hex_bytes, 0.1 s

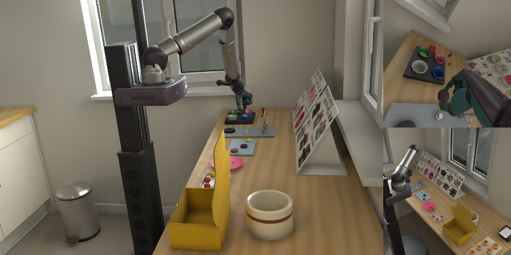R 222 611 2009, 0 100 0, 58 1 81, 17, tips 15 24 124, 15 67 125, 6 44 69, -10 41 61, -22 40 55. Base. Camera 719, -3 32 95, 100 10 0

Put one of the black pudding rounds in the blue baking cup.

8428DF83F7FE7FC7B3FB5800800800800800800800800800800800800800800800800800800
